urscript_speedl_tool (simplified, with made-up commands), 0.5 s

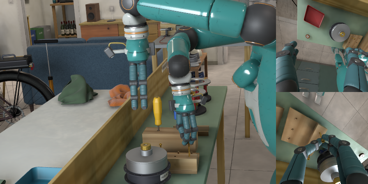R 118 527 1328, 5 99 -14, 37 -15 -91, 0, tips 0 -6 146, 12 7 147, -12 5 146. L -13 306 1098, 1 100 0, 7 0 100, 126, tips 0 75 145, 12 -74 147, -12 -74 147. Base. Camera 637, -2 26 96, 100 7 0

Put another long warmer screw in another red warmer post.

right: speedl(in_tool([0.022, -0.017, -0.187, -0.01, -0.01, 0.10]), a=5)
right: rq_move(255)
right: set_thumb([0.000, 0.000, 0.000])
right: set_index([0.000, 0.000, 0.000])
right: set_middle([0.000, 0.000, 0.000])
left: speedl(in_tool([0.000, 0.000, 0.000, 0.00, 0.00, 0.00]), a=5)
left: rq_move(0)
left: set_thumb([0.000, 0.000, 0.000])
left: set_index([0.000, 0.000, 0.000])
left: set_middle([0.000, 0.000, 0.000])
set_base([0.000, 0.000, 0.000])
